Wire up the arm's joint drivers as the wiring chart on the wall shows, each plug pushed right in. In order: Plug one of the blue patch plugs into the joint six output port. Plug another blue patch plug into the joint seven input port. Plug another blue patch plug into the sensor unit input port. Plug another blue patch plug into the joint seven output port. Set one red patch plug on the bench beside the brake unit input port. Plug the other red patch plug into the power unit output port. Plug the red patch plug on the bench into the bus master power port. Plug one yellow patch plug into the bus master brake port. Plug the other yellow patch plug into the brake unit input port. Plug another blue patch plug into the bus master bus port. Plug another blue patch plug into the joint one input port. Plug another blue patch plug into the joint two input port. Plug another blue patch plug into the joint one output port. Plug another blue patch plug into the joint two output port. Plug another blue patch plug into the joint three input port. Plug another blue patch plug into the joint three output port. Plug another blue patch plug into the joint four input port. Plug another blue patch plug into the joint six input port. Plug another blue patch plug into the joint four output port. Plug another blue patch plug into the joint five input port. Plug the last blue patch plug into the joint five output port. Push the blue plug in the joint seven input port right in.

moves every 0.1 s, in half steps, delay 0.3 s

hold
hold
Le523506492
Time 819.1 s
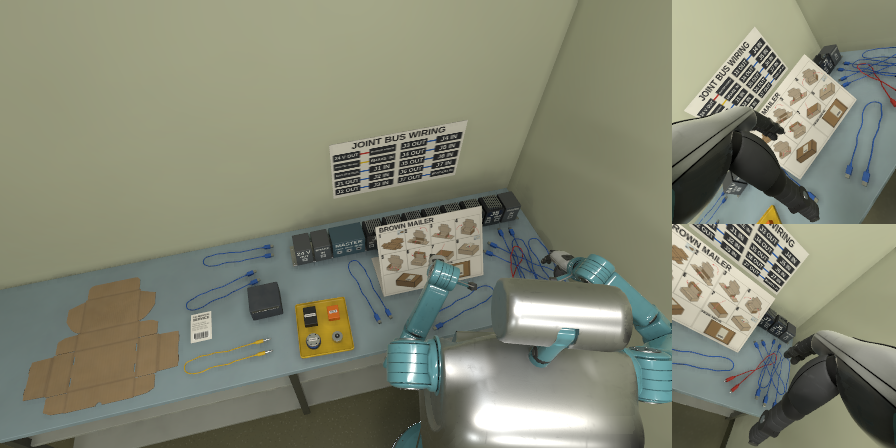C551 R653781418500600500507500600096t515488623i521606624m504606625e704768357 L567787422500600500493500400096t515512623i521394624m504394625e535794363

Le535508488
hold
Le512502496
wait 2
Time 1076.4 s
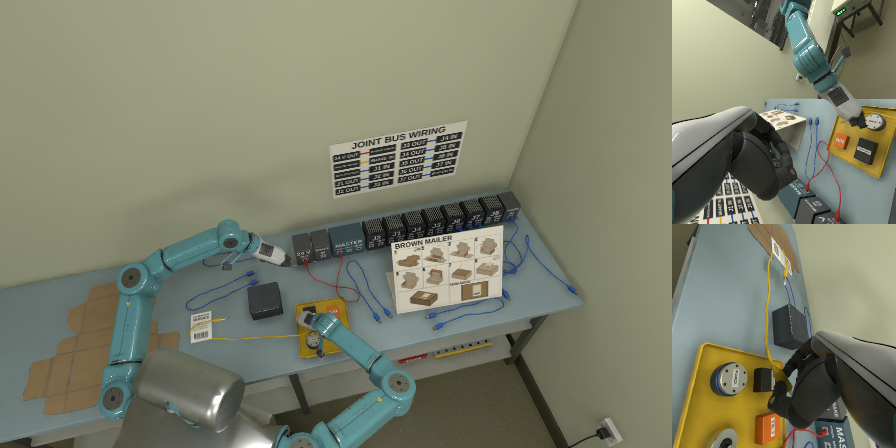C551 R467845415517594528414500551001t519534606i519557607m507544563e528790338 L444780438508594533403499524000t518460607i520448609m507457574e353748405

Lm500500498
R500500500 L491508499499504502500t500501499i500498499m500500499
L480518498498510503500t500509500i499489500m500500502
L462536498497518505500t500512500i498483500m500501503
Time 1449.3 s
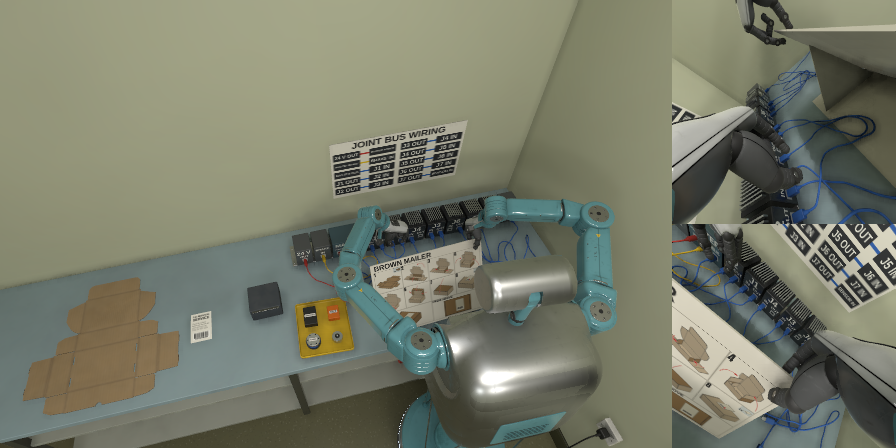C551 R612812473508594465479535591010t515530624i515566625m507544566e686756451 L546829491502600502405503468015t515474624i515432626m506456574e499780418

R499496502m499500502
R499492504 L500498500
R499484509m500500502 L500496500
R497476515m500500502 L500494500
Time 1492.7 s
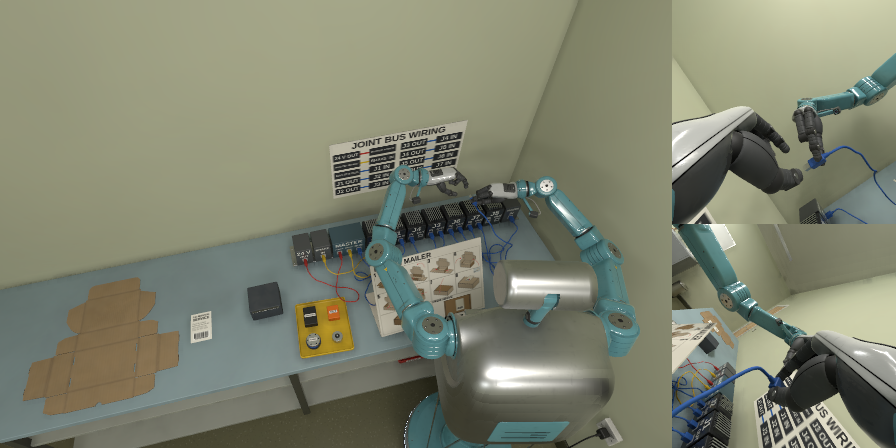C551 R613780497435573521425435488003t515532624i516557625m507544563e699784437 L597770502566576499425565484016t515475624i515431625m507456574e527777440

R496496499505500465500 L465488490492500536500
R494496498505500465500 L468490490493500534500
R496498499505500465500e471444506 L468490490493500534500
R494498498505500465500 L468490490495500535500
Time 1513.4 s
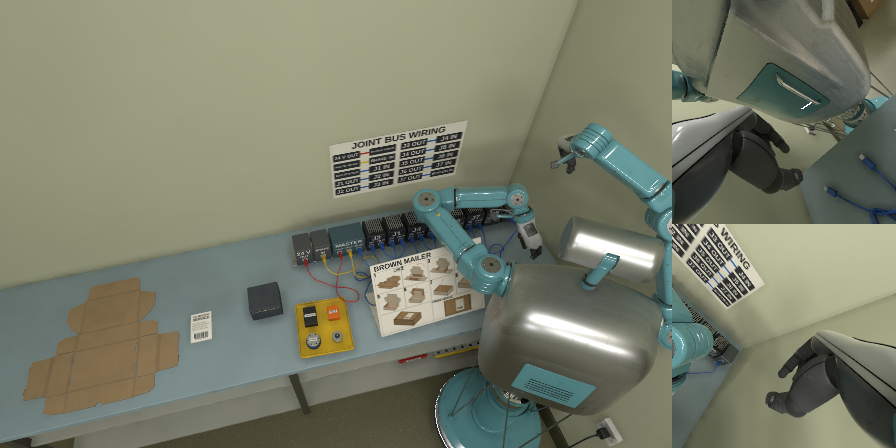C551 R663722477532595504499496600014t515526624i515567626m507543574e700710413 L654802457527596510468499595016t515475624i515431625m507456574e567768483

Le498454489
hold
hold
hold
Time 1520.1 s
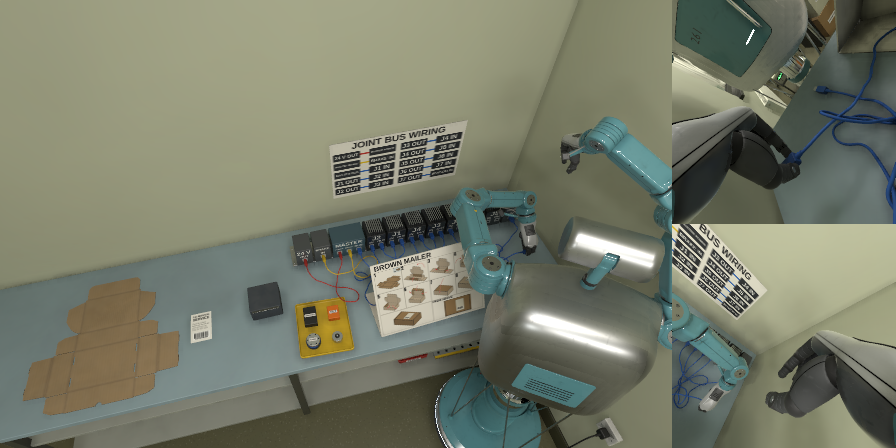C551 R664722477516599500500500600014t515526624i515567626m507543574e706709414 L675849490521598504485500599004t515467624i516442625m507455562e602778491

L487498532500440500500e453484494
L487498532501440498500e460480494
L487498532498442499500e461476492
L487496532500442500500e475470494
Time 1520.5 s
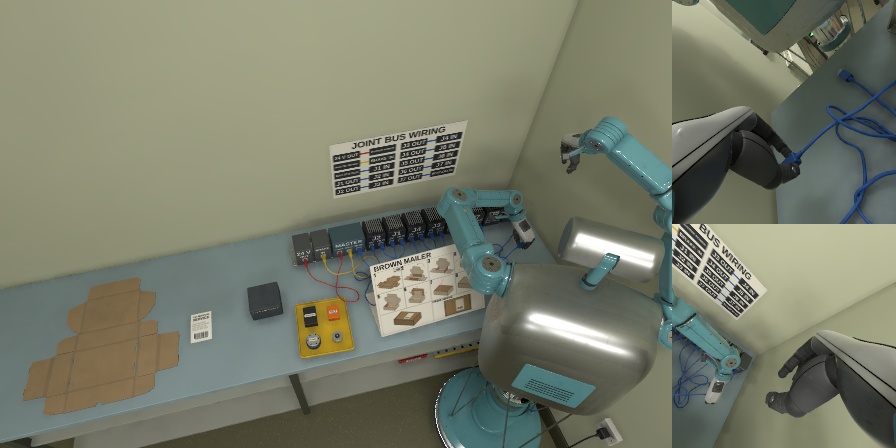C551 R664722477516599500500500600014t515526624i515567626m507543574e706709414 L672848498517598512443500583004t515467624i516442625m507455562e591776491

L487498532500440500500e483460496
L489496534500440500500e491456496
L487496532500444500500e500462497
L489496529500448500500e504468498
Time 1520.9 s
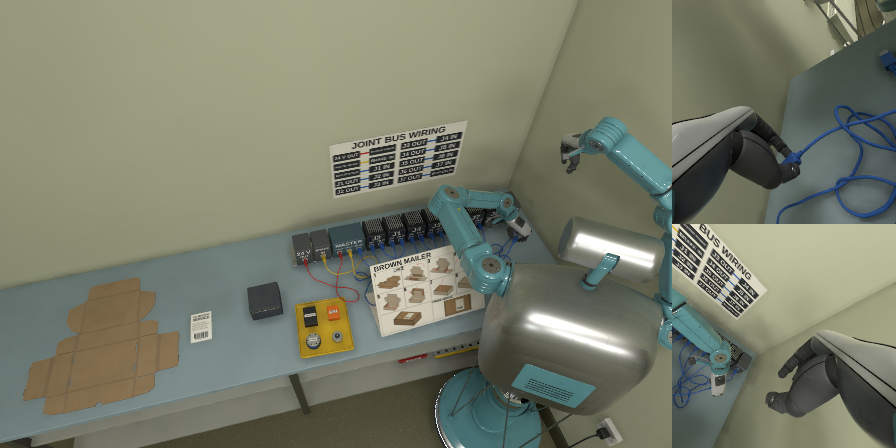C551 R663722477516599500500500600014t515526624i515567626m507543574e706709414 L668848505510598519413500550004t515467624i516442625m507455562e583771489

L490500527500452500500e501482498
L492506531500456500500e493516500
L489514539500460500500
L488526545500470500500
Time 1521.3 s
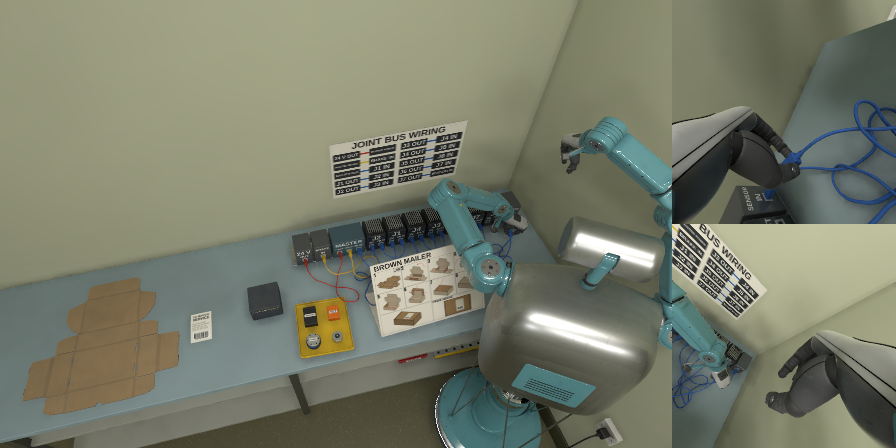C551 R663722477516599500500500600014t515526624i515567626m507543574e706709414 L665847512502598521401500511004t515467624i516442625m507455562e583762488

L489534546501482498500
L492536543e508530503
L491534537e506532502
L493526527
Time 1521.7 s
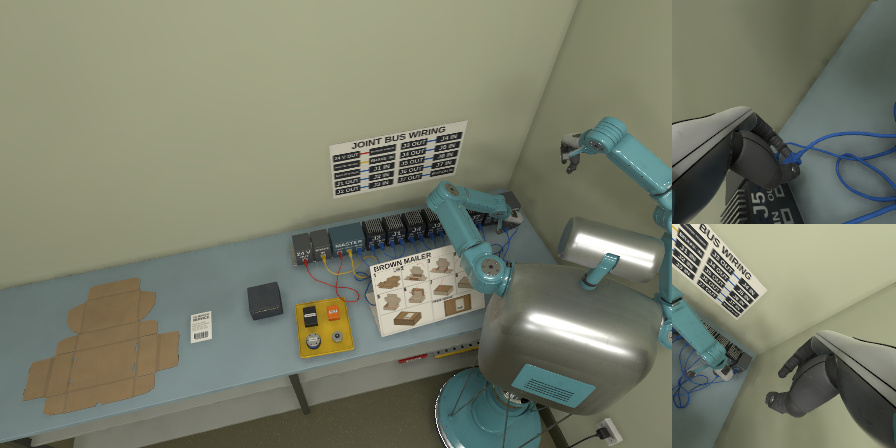C551 R663722477516599500500500600014t515526624i515567626m507543574e706709414 L663850520496598521401500483004t515467624i516442625m507455562e582767489

L496518517
L499508509
L499502504500498500500
L500500500
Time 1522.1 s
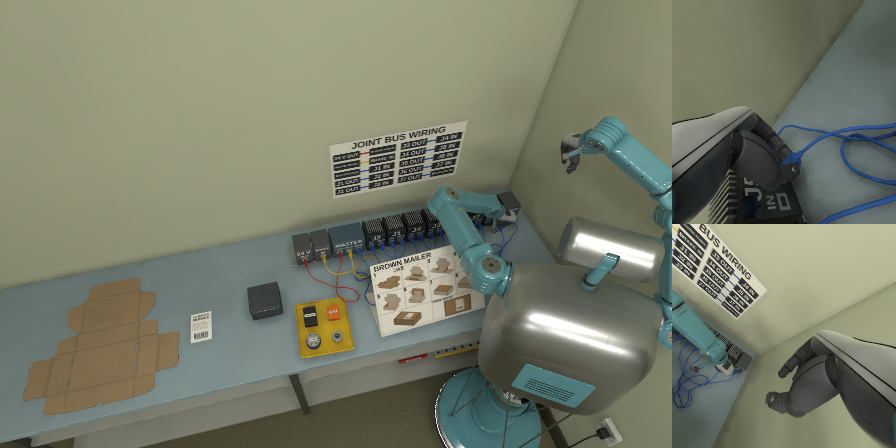C551 R663722477516599500500500600014t515526624i515567626m507543574e706709414 L661858528496598521402500480004t515467624i516442625m507455562e584772489

Lt504483494i503516494
hold
hold
hold
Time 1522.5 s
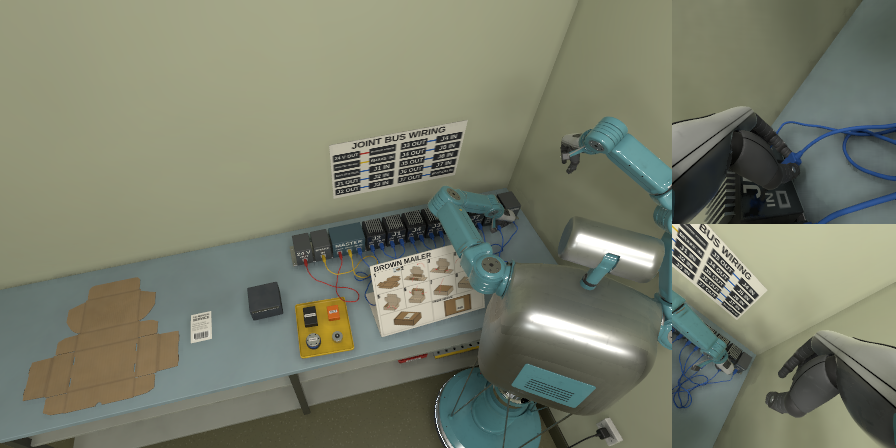C551 R664722477516599500500500600014t515526624i515567626m507543574e706709414 L661859529496598521402500479004t515467624i516442625m507455562e584773489

hold
hold
hold
L492504504
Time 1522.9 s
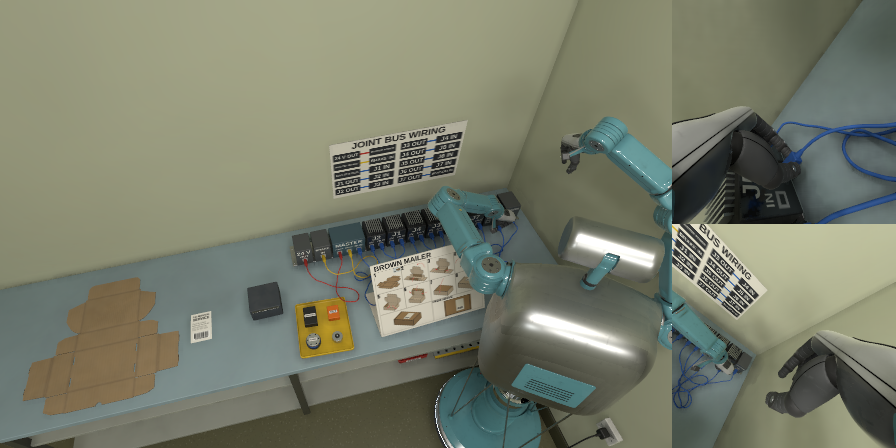C551 R664722477516599500500500600014t515526624i515567626m507543574e706709414 L661859528496598521402500479004t517467624i517442625m507455562e584773489

L484508506501500498500
L476512510501502496500t501484495e476516493
L472514512502502494500e473522490
L476510513e479518492
L487504508500500497500
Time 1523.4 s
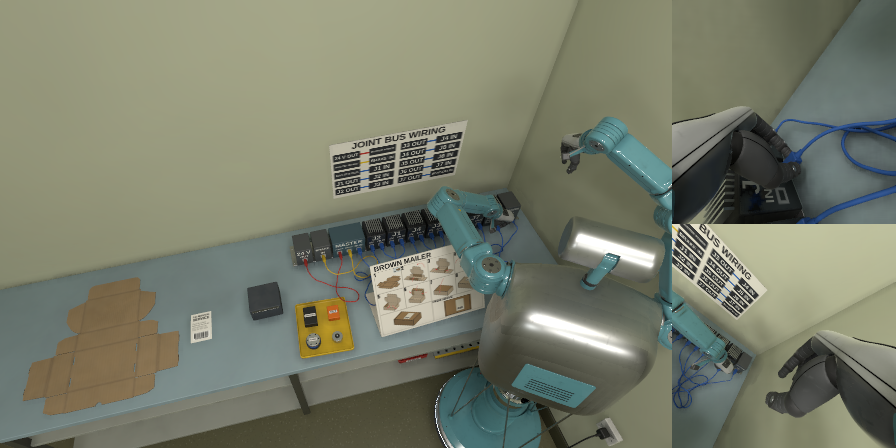C551 R664722477516599500500500600014t515526624i515567626m507543574e706709414 L659859529496598521402501479004t517467624i517442625m507455562e583774489

L495502504
hold
hold
hold
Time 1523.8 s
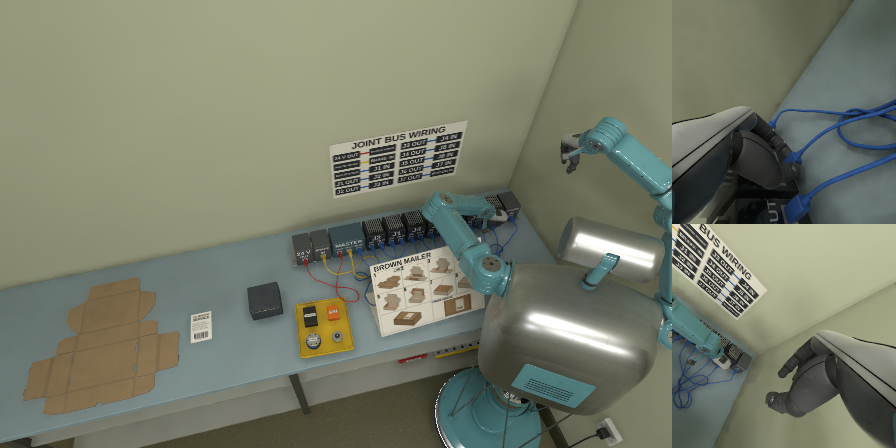C551 R663722477516599500500500600014t515526624i515567626m507543574e706709414 L655861531499598522402504480004t516467624i517442625m507455562e579777487

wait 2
L500500503
L501500506502498501500
L500502507
L499500509
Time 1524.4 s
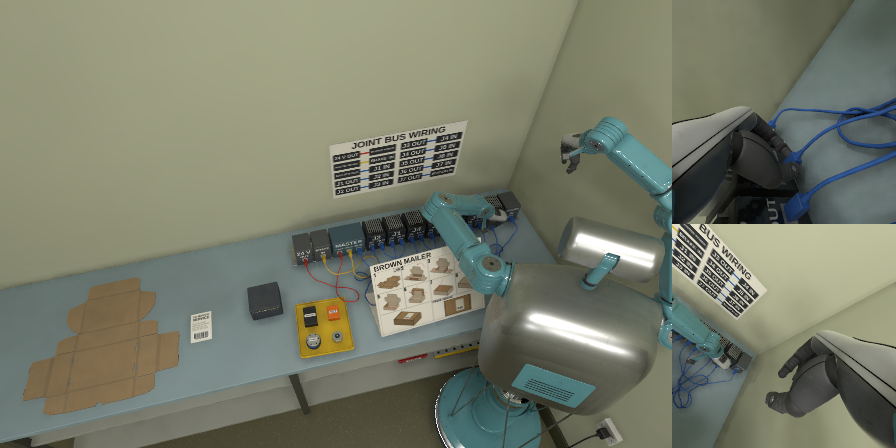C551 R664722477516599500500500600014t515526624i515567626m507543574e706709414 L655861532500598522402504480004t516467624i517442625m507455562e578777487

L496500509
L496500509
L496500509
L496500509
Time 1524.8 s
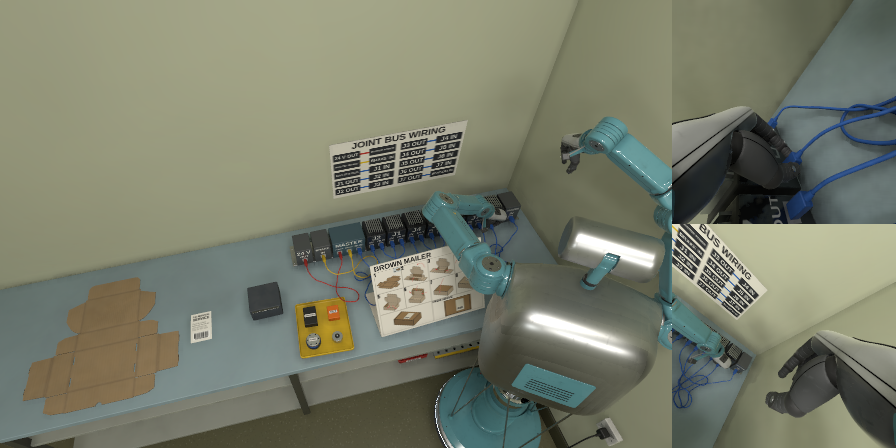C551 R664722477516599500500500600014t515526624i515567626m507543574e706709414 L655862533499597522402504479004t516467624i517442625m507455562e579777488

hold
hold
Lt501479492i503521491m500500501
Lt503467484i506532482
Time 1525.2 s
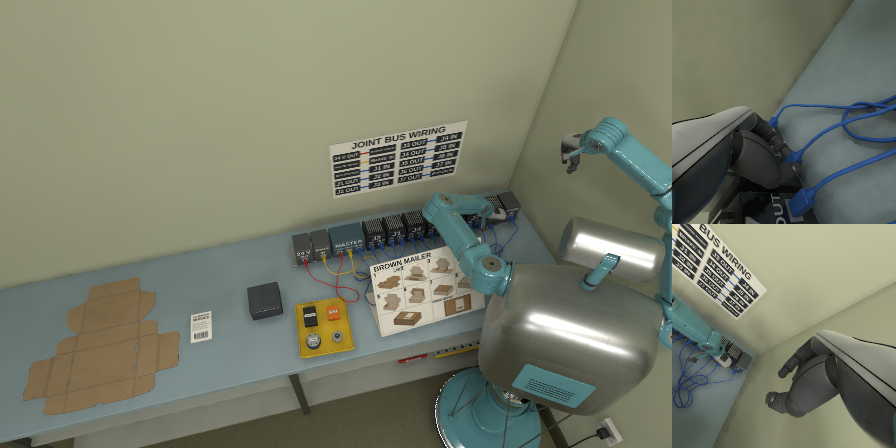C551 R664722477516599500500500600014t515526624i515567626m507543574e706709414 L654862534499598522402504479004t517467624i517442625m507455562e579778488

L496500509t504462480i507537477
L494500513t504461480i507538477
L494500513i508538477
L491500516502498501500
R499500502 L489500519
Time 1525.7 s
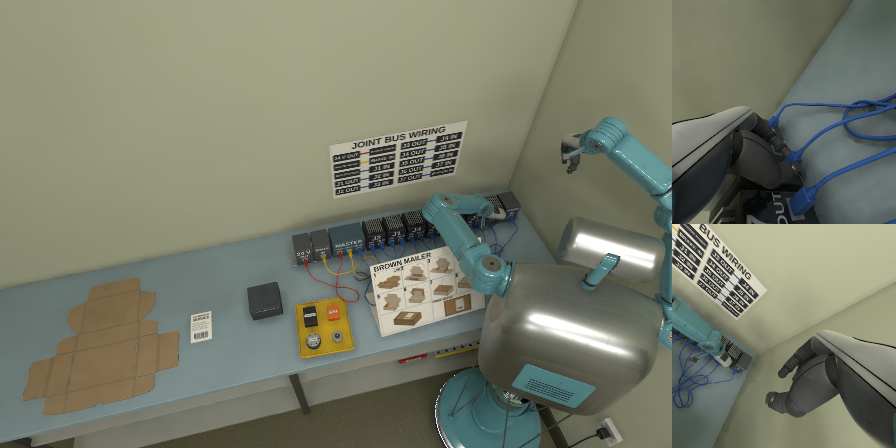C551 R664722477516599500500500600014t515526624i515567626m507543574e706709414 L654861535499598522402504479002t517466623i516442625m507455563e579778488

L487502522503498502500
L485502524
L485502524
L487502518
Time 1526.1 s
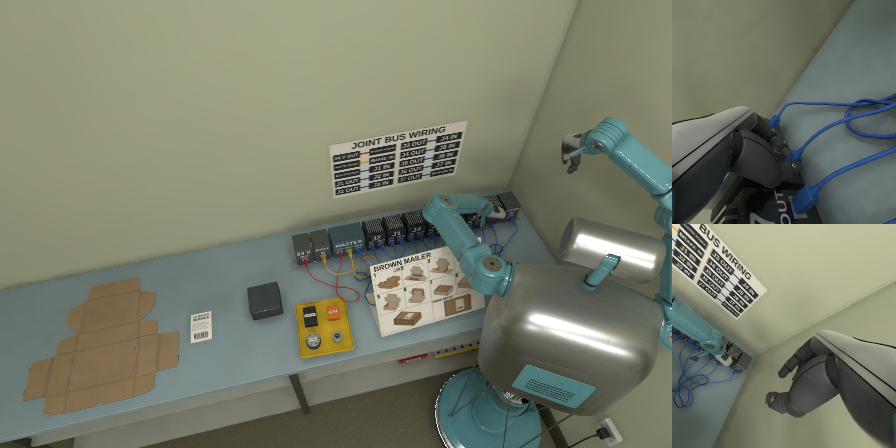C551 R664721476516599500500500600014t515526624i515567626m507543574e706709413 L654861536499598522402504479002t519465624i516442625m507455563e579779487

L488502516
L494502508
L500502500500500500500
L500502500
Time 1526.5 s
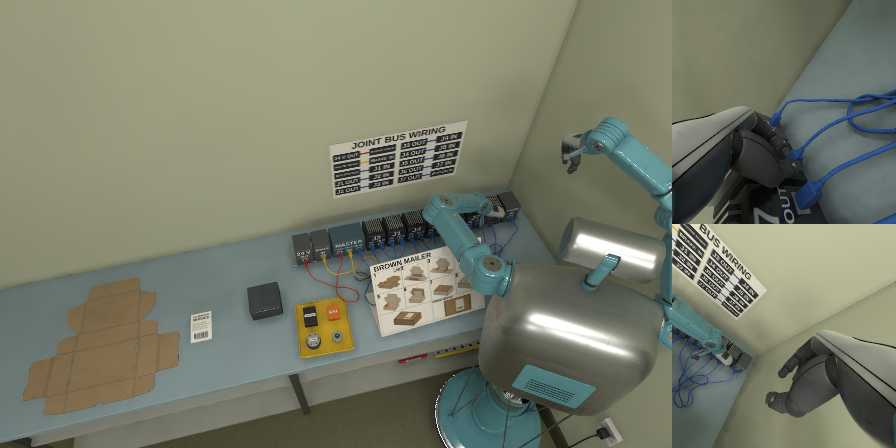C551 R664721476516599500500500600014t515526624i515567626m507543574e706709413 L653861537499597522402503479002t519465624i516441625m507455563e579780487

hold
hold
Lt502471486i506531484
Lt501489496i502511496
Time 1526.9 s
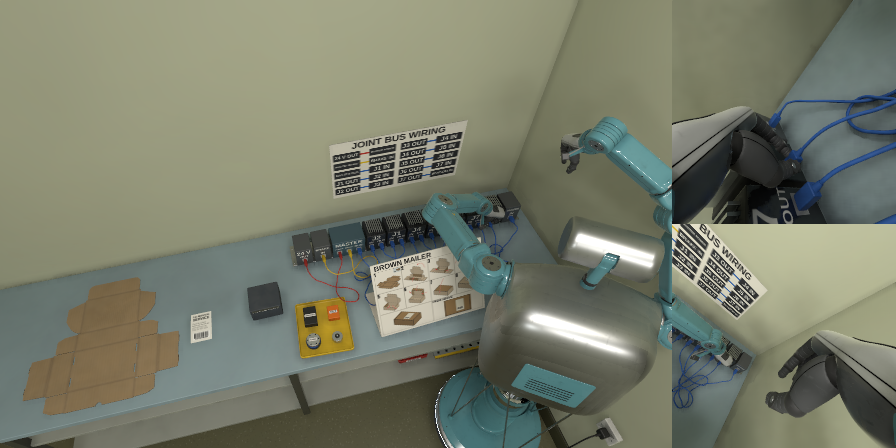C551 R663722477516599500500500600014t515526624i515567626m507543574e706709414 L654861536499598522402503480002t518465624i516441625m507455563e579779487

Lt500501500i500499500
Lt500501500i500499500
Lt500501500i500498500
Lt500502500i500498500
Lt499505500i499495500m500501502
Lt498507500i499493499m500500502
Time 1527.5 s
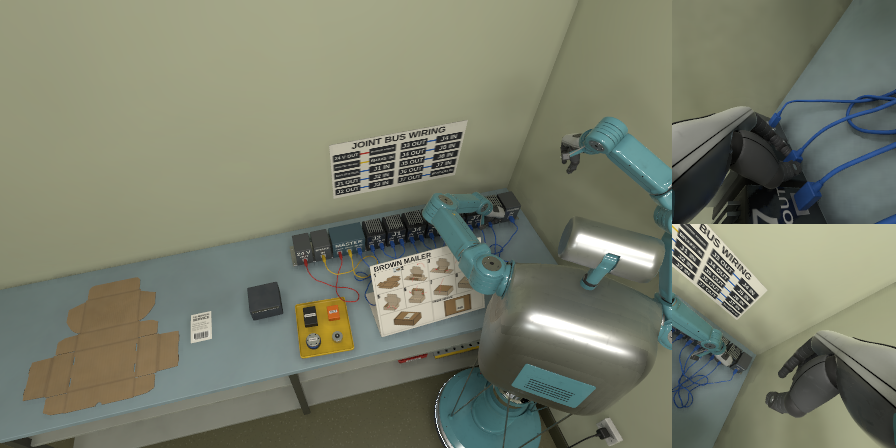C551 R663722477516599500500500600014t515526624i515567626m507543574e706709414 L653861536499598522402503479005t518467624i516439626m507455563e579779487

Li499495500m500501504
Lt498502500i500498500m499501507
Lm499502506
L501494498
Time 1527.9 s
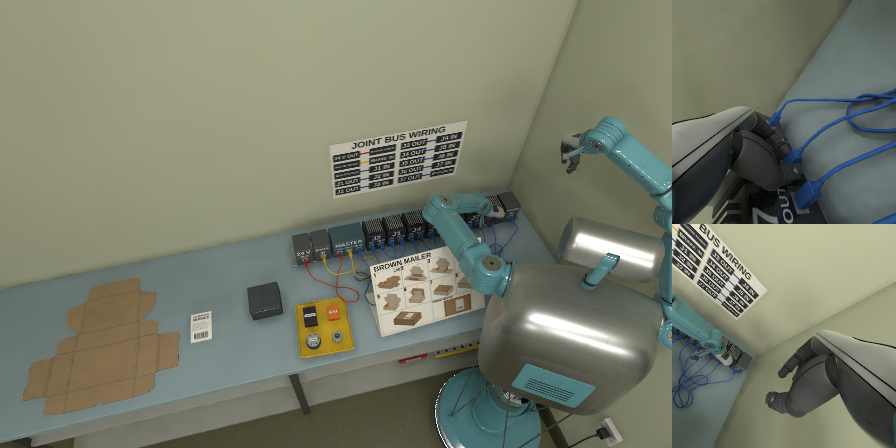C551 R663722477516599500500500600014t515526624i515567626m506543574e706709414 L653861537498597522402503479011t518471624i515435625m507455565e579779487

L502488497m500500503
L500478493
L498468486503502500500
L491456474507510500500m500499502e471466492
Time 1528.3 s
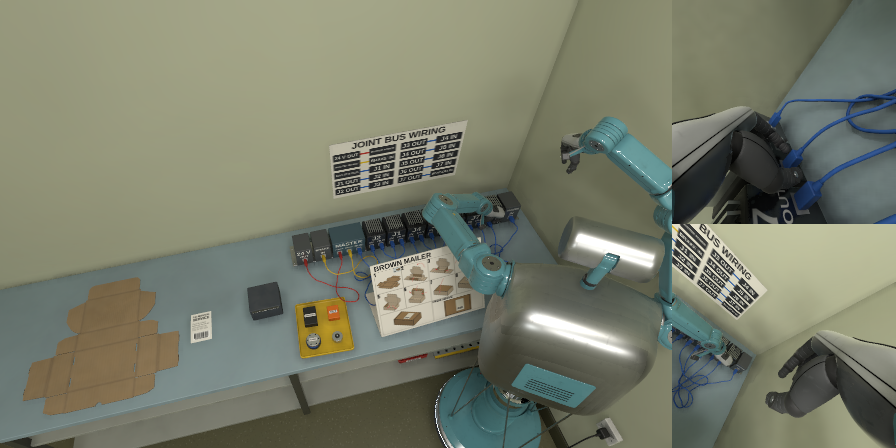C551 R663722477516599500500500600014t515526624i515567626m507543574e706709414 L654861536499597522402503479014t516474624i515432626m506457571e579779487

L479450463512518501500e454462485
Re500498493 L468444448518528503500
L457442436523538502500
L450438428526544498500
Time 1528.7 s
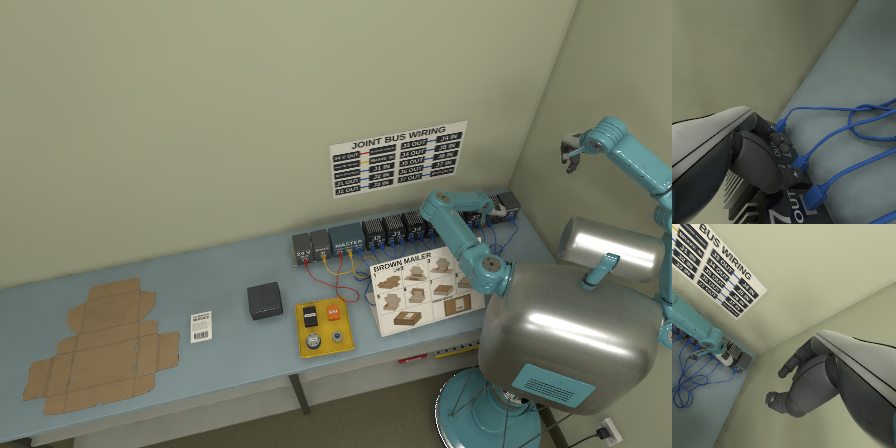C551 R664722477516599500500500600014t515526624i515567626m506543574e706709414 L653854533499597525402504483014t516474624i515432625m506457573e575774487

L445442425527548497500
L453452428522552496500
L464466433517554497500
L481484437507556497500
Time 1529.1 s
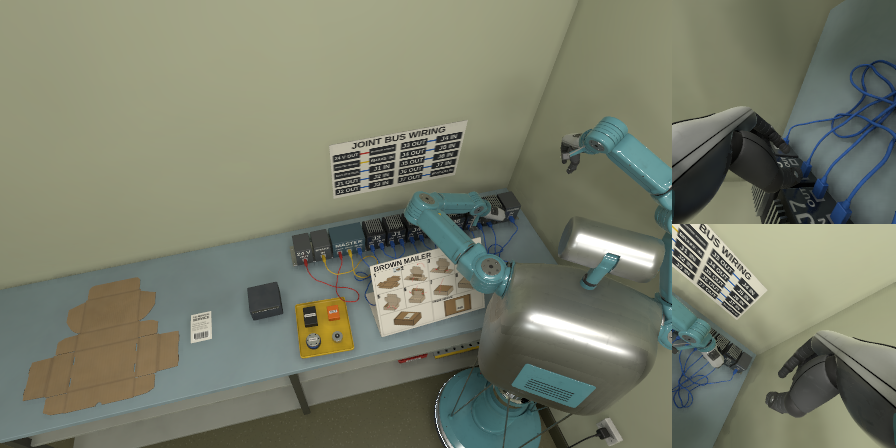C551 R664722477516599500500500600014t515526624i515567626m507543574e706709413 L645842521507591540400504509014t516474624i515432625m506456574e559768478

L494500442500558500500
L505512447496560502500
L510518451494560505500
L515522452491560509500e538498539
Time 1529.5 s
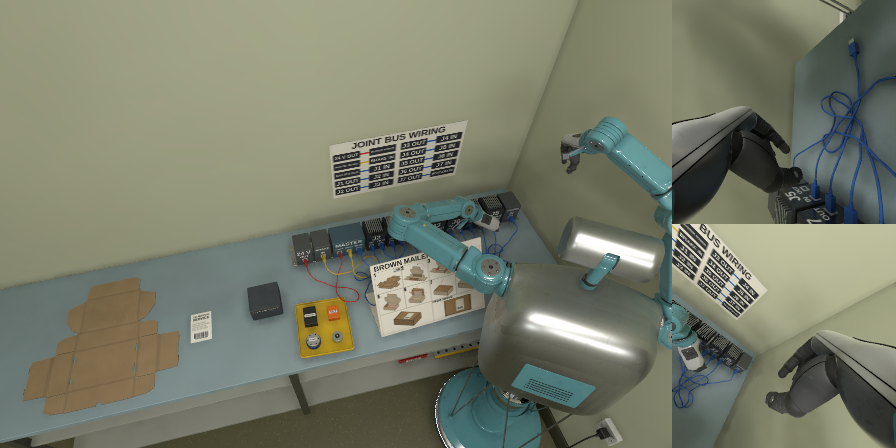C551 R663722477516599500500500600014t515526624i515567626m507543574e706709413 L638834507526585545411503546014t516474624i515432625m506456574e546770466

L515522452493560510500
L515520452496560509500
L516522450496560509500
L517522451497558510500
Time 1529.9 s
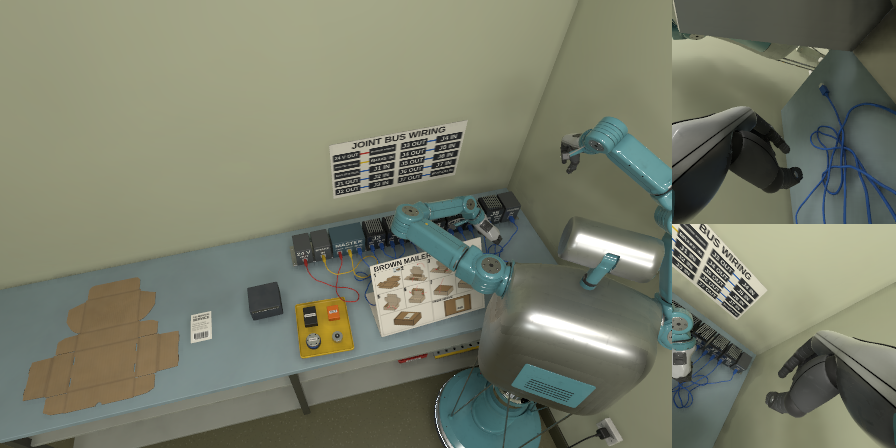C551 R663722477516599500500500600014t515526624i515567626m507543574e706709413 L640837495539588527439503580014t516474624i515432625m506456574e550772471

L517522451499558512500
L517522451499558512500e571498538
L517522448502560511500e578498535
L517520448503560510500e577500530
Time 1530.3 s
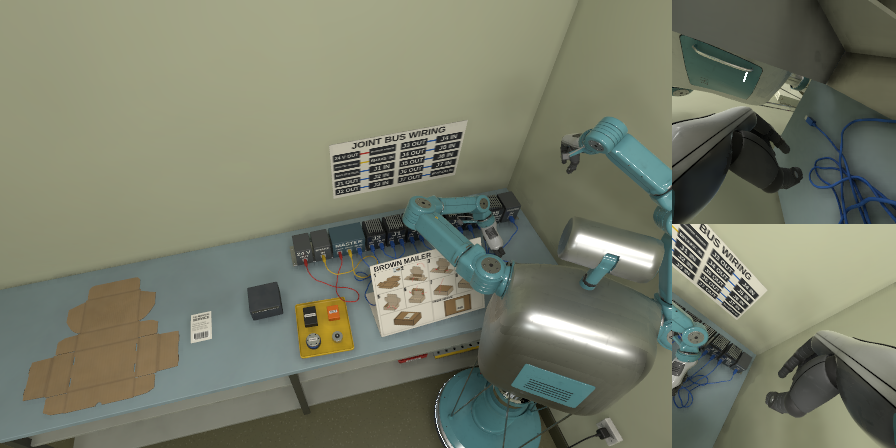C551 R663722477516599500500500600014t515526624i515567626m507543574e705709413 L643842483540591506480502598014t516474624i515432625m506456574e562773480

L517520448503558510500e582504526
L517522448505558511500e583506522
L517522448506558509500e586506517
L519520449507558507500e592506511
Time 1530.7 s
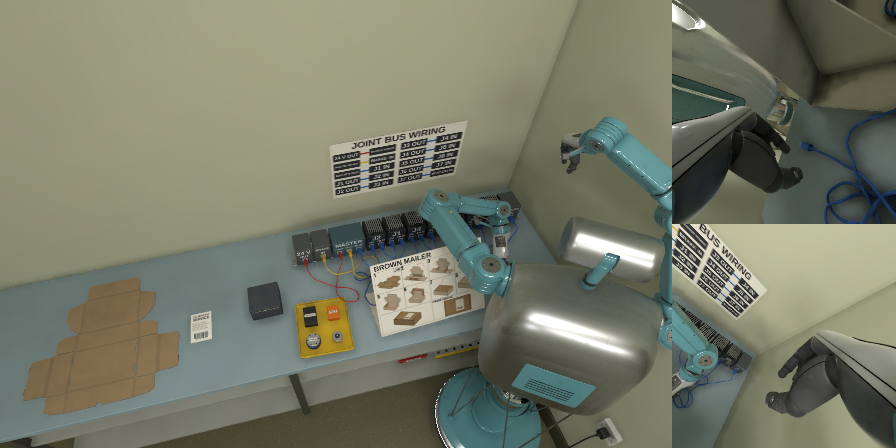C551 R664722477516599500500500600014t515526624i515567626m507543574e706709413 L647846472533594491524501597014t516474624i515432625m506456574e577773487

L518520454505558506500e591506506
L513518460507558505500e586506500
L511514471505556503500e574502496
L507510483503552502500
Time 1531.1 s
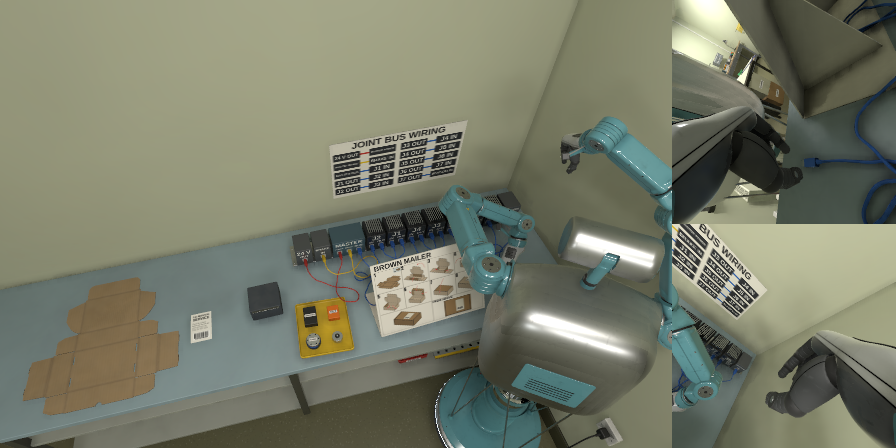C551 R664722477516599500500500600014t515526624i515567626m507543574e706709413 L650851461520596483563500578014t516474624i515432625m506456574e596774491

L503508492502544501500
L501506498500532500500
L500504500500520500500
hold
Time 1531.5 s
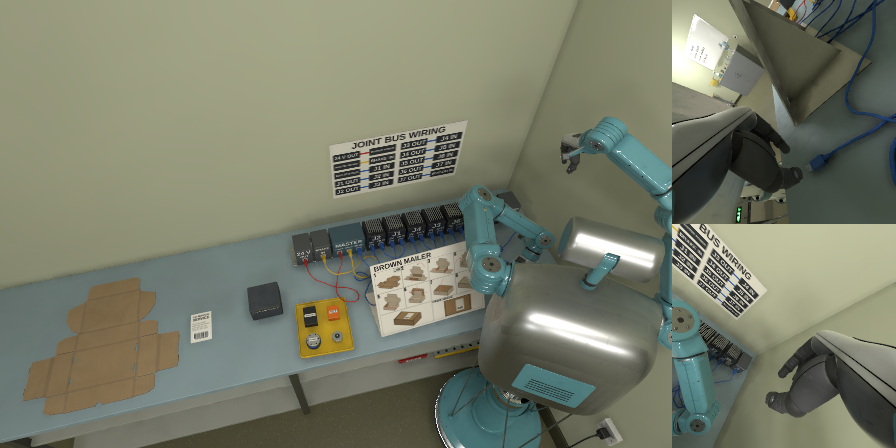C551 R664722477516599500500500600014t515526624i515567626m507543574e706709413 L652854454510598480589500546014t516474624i515432625m506456574e612775491

L501500498500502500500
hold
hold
L498508503
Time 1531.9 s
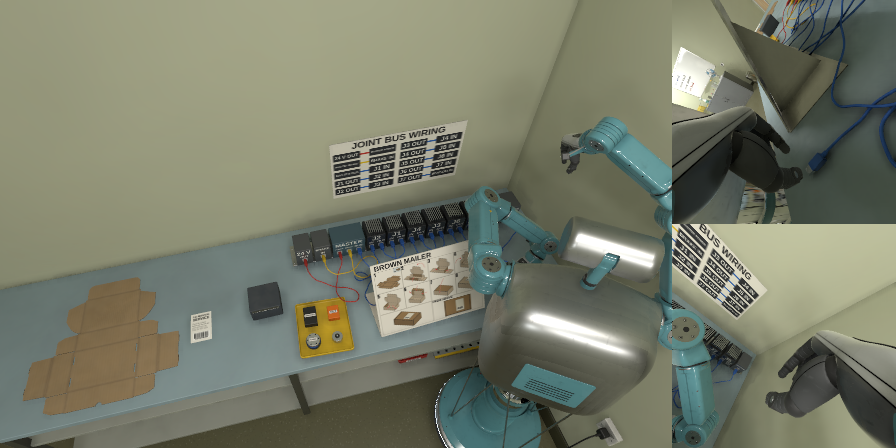C551 R663722477516599500500500600014t515526624i515567626m507543574e706709413 L652855454506598479595501530014t516474624i515432625m506456574e617776490

L495520504500498500500
L492532504501496498500
L491540506501494498500e493518500
L493542507500494500500e498518499
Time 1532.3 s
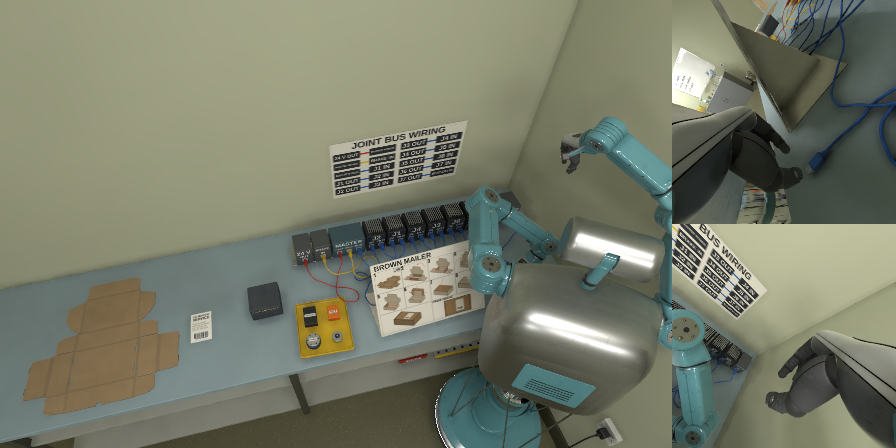C551 R664722477516599500500500600014t515526624i515567626m507543574e706709413 L652856454506598479595501530014t516474624i515432625m506456574e617776490

L495536504500496500500
L499528502
L499522502
L500516500
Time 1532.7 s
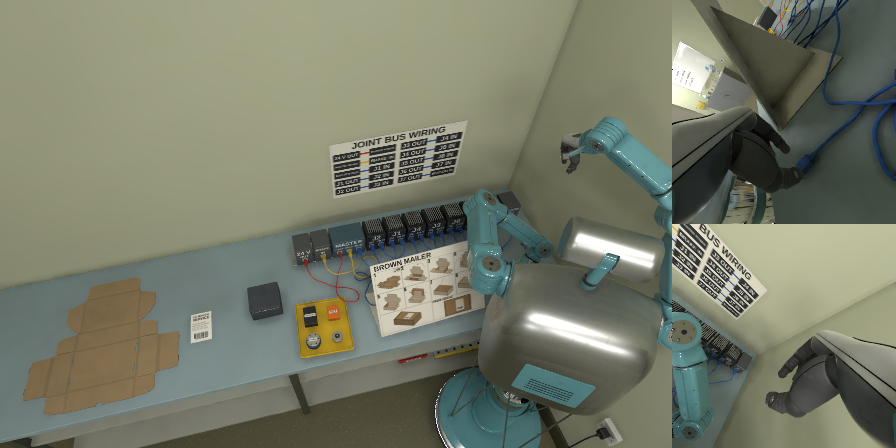C551 R663722477516599500500500600014t515526624i515567626m507543574e706709413 L650864455507598479594500533014t516474624i515432625m506456574e616780490

L500510500
L500506500
hold
hold
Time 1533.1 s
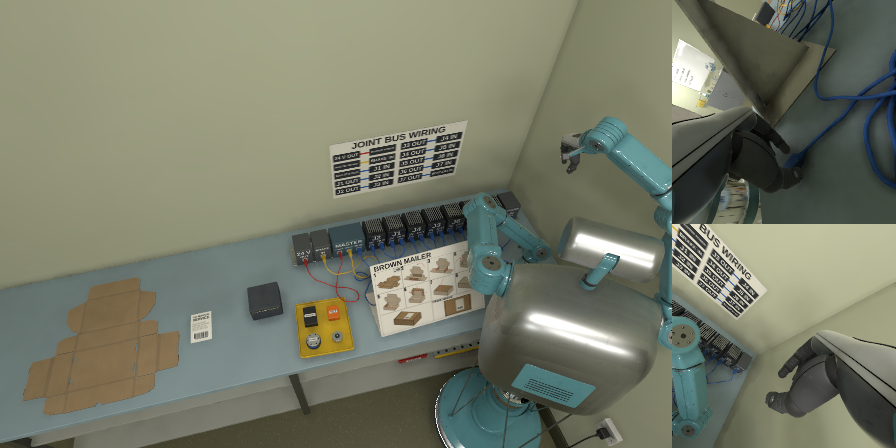C551 R663722477516599500500500600014t515526624i515567626m507543574e706709413 L650869455507598479594500534014t516474624i515432625m506456574e616784489

hold
Lt500496501i500505500
hold
Lt499496500i500505500
Lt499495500i500506500
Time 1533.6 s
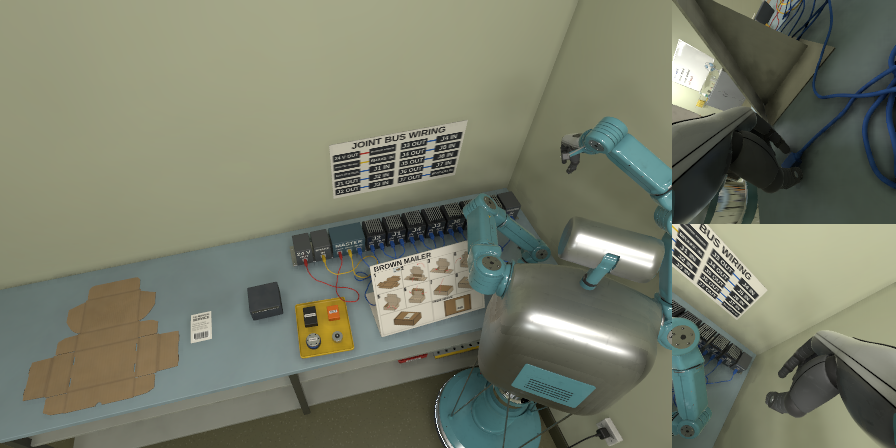C551 R663722477516599500500500600014t515526624i515567626m507543574e706709413 L650870455507598479594500534014t516474624i515432625m506456574e616784489

Lt499494500i500505500
Lt500495500i501506500
Lt501497499i501504499
Lt501490496i502511496m500500498
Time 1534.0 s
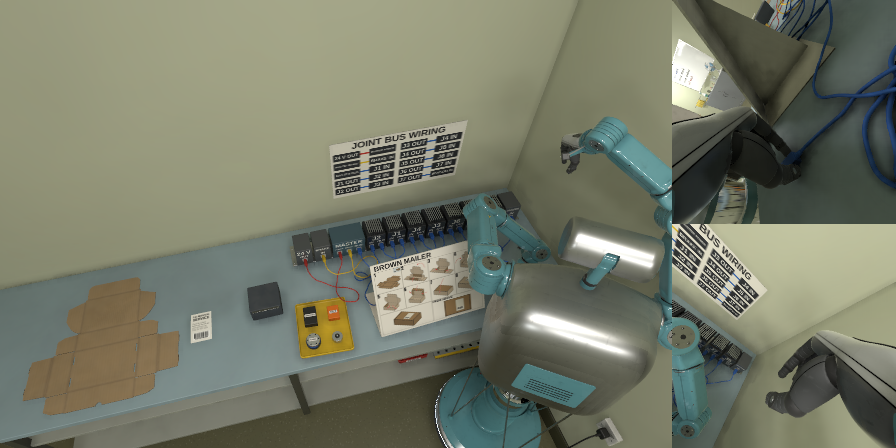C551 R663722477516599500500500600014t515526624i515567626m507543574e706709413 L650870455507598479594500534006t515469625i515439626m506456574e616784489

L500500500t502484494i503517493m500500497
Lt502481493i503518493
L500496500m500500497
L500492500m500500497
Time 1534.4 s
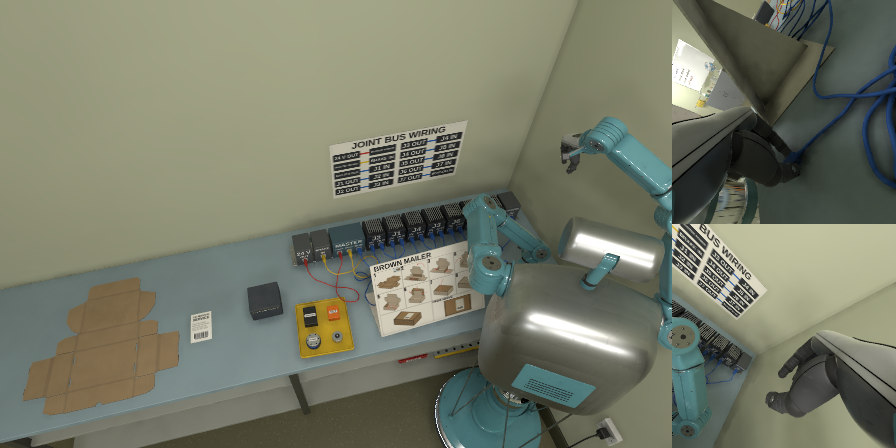C551 R663722477516599500500500600014t515526624i515567626m507543574e706709413 L650870455507598479594500534004t515467624i516441626m506456573e616784489

L502484501500498500500i502518493m500500497
L503476502500496500500m500500497
L508470506500490500500
L515466513502478501500m500500497
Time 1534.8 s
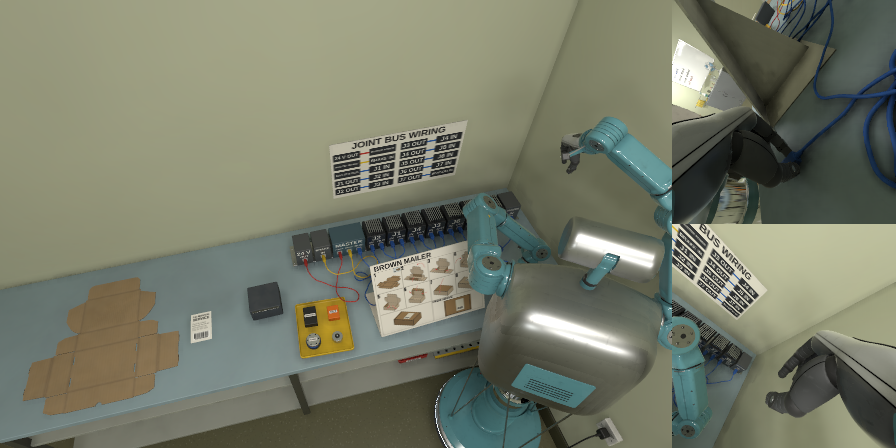C551 R663722477516599500500500600014t515526624i515567626m506543574e706709413 L650868455508598480594500534003t515466624i517441626m506456570e616784489

L524468522503466502500e488480504
L531474529503454502500e490482503
L537478534503446502500m500500497
L541480536503442502500
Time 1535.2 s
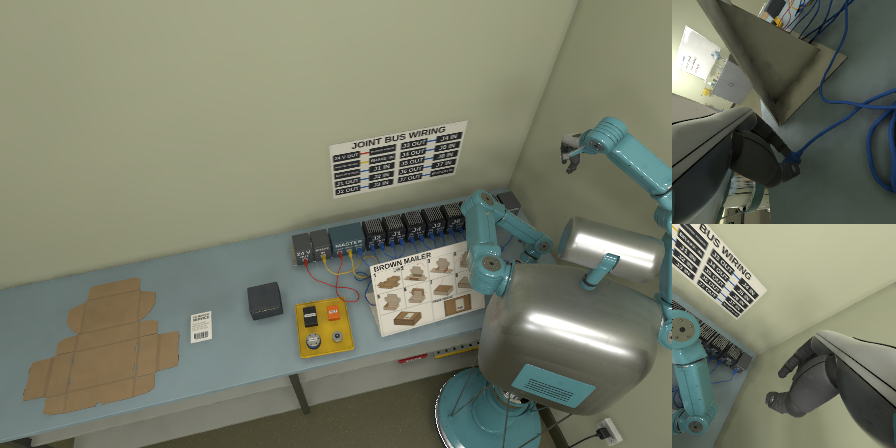C551 R663722477516599500500500600014t515526624i515567626m507543574e706709413 L653862457509598482589500545003t515466624i516441625m506456567e614780490

L541482536503442502500
L541482536502442504500e492494501
L535482534502442504500e486490502
L526482536502442501500e476490503
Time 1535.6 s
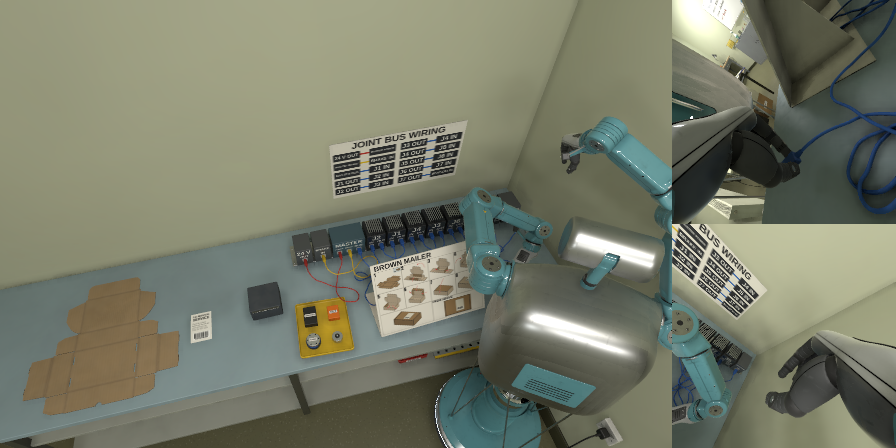C551 R664722477516599500500500600014t515526624i515567626m507543574e706709413 L661857465513598489564500576003t515466624i516441625m507456564e612778491

L515484538500440500500e463492503
L505484538500440500500
L496486537501442498500
L492486536501442498500
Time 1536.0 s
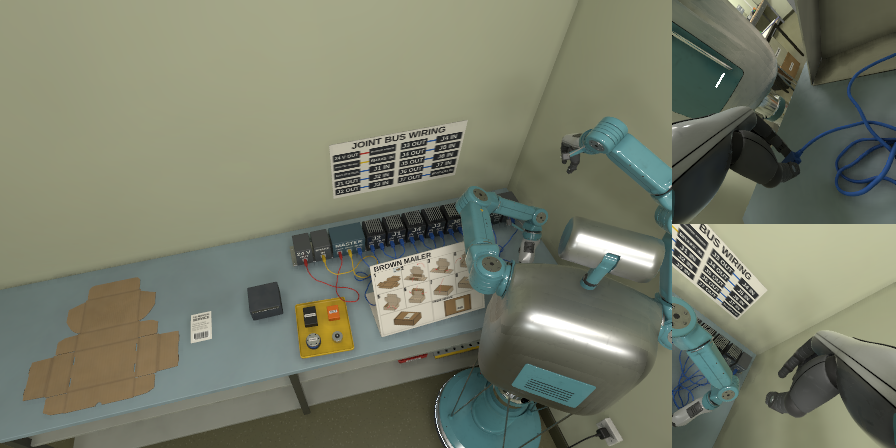C551 R664721477516599500500500600014t515526624i515567626m507543574e706709413 L668853473514599496526500597003t515466624i516441625m507456563e608777491

L489486536500442497500e439486496
L489486536501442496500e440482494
L490486535501440498500e444484492
L489486534501440498500e444484490
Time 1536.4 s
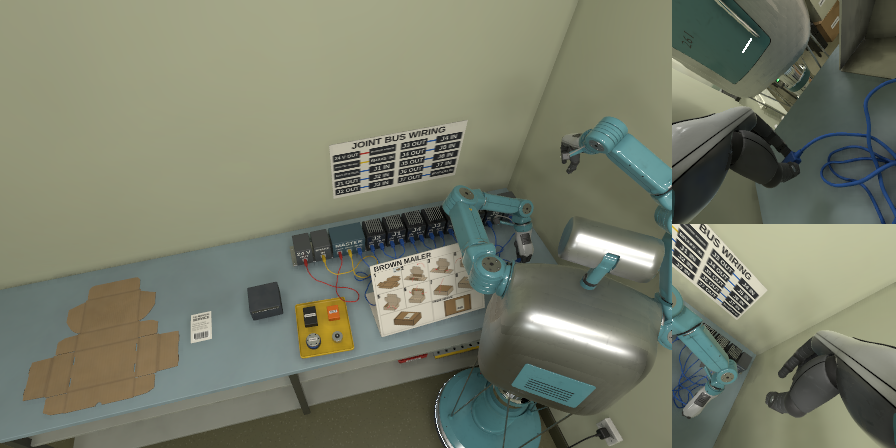C551 R663722477516599500500500600014t515526624i515567626m507543574e706709413 L667850481515599503482500598003t515466624i516441625m507456563e597775491

L489486536501442498500e454480489
L489488536501442498500e461476489
L490488535501442498500
L490486535502442497500
